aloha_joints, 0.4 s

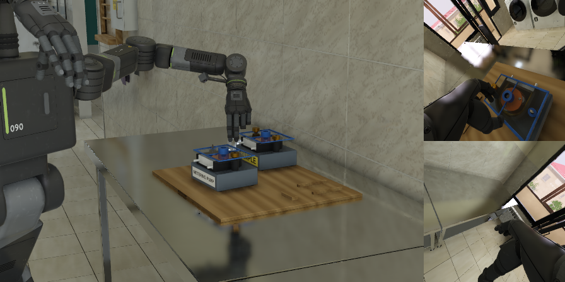R joints 113 42 -66 97 -99 105 -129, 461 -198 451, 0 0 -100, 100 0 0, 96, tips 15 -12 123, 21 106 124, 4 106 125, -13 107 122, -28 104 102. L joints 73 113 -86 79 137 -79 -92, 199 629 150, 1 -1 -100, -65 76 -1, 38, tips 15 -20 124, 24 -74 125, 6 -73 125, -10 -40 66, -21 -39 60. Torso joints 360. Camera 1436 -937 616, -63 74 -23, 77 64 -2
[1.277, 1.972, -1.496, 1.379, 2.391, -1.371, -1.601, 0.40, 0.015, -0.020, 0.124, 0.024, -0.074, 0.125, 0.006, -0.073, 0.125, -0.010, -0.040, 0.066, -0.021, -0.039, 0.060, 1.967, 0.739, -1.150, 1.690, -1.731, 1.834, -2.251, 1.00, 0.015, -0.012, 0.123, 0.021, 0.106, 0.124, 0.004, 0.106, 0.125, -0.013, 0.107, 0.122, -0.028, 0.104, 0.102, 0.360]

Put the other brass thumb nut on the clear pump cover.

[1.245, 2.153, -1.548, 1.523, 2.404, -1.023, -1.233, 0.40, 0.015, -0.021, 0.124, 0.024, -0.075, 0.125, 0.006, -0.073, 0.125, -0.010, -0.040, 0.066, -0.021, -0.039, 0.060, 1.968, 0.739, -1.150, 1.690, -1.732, 1.834, -2.251, 1.00, 0.015, -0.012, 0.123, 0.021, 0.106, 0.124, 0.004, 0.106, 0.125, -0.013, 0.107, 0.122, -0.028, 0.104, 0.102, 0.360]
